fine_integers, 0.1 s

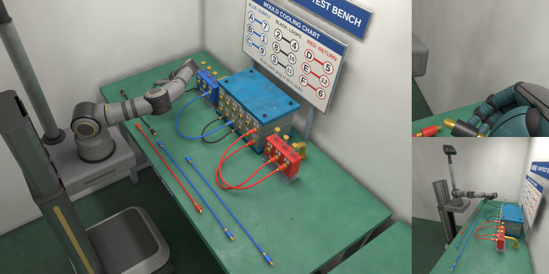R 403 151 131, -47 -15 -87, -51 85 13, 11, tips 13 29 104, 20 53 105, 5 51 105. Base. Camera -99 -1032 1190, 38 58 -72, 84 -55 0
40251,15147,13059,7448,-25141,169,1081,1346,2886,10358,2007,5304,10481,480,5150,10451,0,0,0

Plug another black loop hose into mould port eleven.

40201,15114,13313,7443,-25101,160,0,1449,3866,10066,1890,4607,10280,476,4648,10248,14,4,3
